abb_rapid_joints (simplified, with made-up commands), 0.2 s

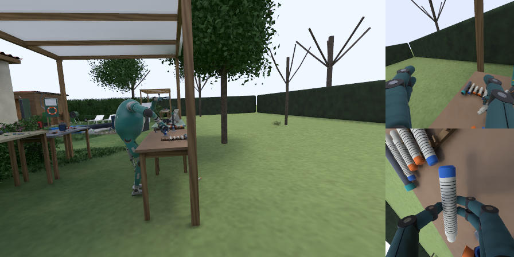R joints 50 70 -68 135 26 -80 -67, 408 -252 842, 56 -9 -82, -71 46 -54, 20, tips 0 -19 144, 12 18 146, -12 18 146. L joints 61 54 -19 131 -118 46 -76, 448 19 1263, 54 -84 -7, -82 -51 -25, 126, tips 0 75 145, 12 -74 147, -12 -74 147. Torso joints 480. Base. Camera 113 -2589 1172, 26 96 -13, 96 -27 -4
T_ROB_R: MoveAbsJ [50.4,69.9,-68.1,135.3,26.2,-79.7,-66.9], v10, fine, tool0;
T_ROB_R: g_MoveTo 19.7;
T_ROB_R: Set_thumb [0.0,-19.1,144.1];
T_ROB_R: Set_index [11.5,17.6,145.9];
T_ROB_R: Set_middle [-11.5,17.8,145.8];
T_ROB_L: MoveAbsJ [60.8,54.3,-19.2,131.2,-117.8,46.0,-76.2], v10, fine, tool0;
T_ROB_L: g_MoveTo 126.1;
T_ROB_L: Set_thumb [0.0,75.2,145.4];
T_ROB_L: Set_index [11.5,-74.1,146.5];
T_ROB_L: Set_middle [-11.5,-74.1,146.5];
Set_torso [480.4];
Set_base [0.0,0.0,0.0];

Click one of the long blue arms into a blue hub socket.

T_ROB_R: MoveAbsJ [54.8,68.7,-71.5,135.8,31.1,-81.5,-76.6], v100, fine, tool0;
T_ROB_R: g_MoveTo 4.8;
T_ROB_R: Set_thumb [0.0,14.4,124.6];
T_ROB_R: Set_index [11.5,-9.9,133.5];
T_ROB_R: Set_middle [-11.5,-8.6,133.6];
T_ROB_L: MoveAbsJ [60.7,54.3,-19.2,131.1,-117.8,46.0,-76.2], v10, fine, tool0;
